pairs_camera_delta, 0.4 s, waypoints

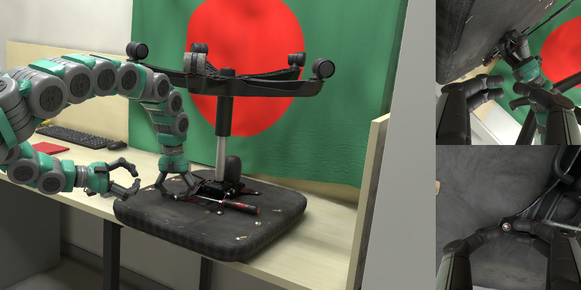R -126 162 1438, 4 94 33, 99 1 -16, 14, tips 0 -16 130, 12 15 130, -12 15 131. L -223 96 1325, 88 7 47, -23 -80 55, 12, tips 0 15 129, 12 -14 130, -12 -14 130. Camera 591, 7 -97 -25

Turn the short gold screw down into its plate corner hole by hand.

R: position x=+5 y=-1 z=+2 rotation rx=-2.1 ry=-51.9 rz=-17.7 grip=+1 thumb thumb_x=+0 thumb_y=+0 thumb_z=+0 index index_x=+0 index_y=+0 index_z=+1 middle middle_x=+0 middle_y=+0 middle_z=+0 | L: position x=+0 y=+0 z=+0 rotation rx=+0.0 ry=+0.0 rz=-0.1 grip=+1 thumb thumb_x=+0 thumb_y=+0 thumb_z=+0 index index_x=+0 index_y=+0 index_z=+0 middle middle_x=+0 middle_y=+0 middle_z=+0
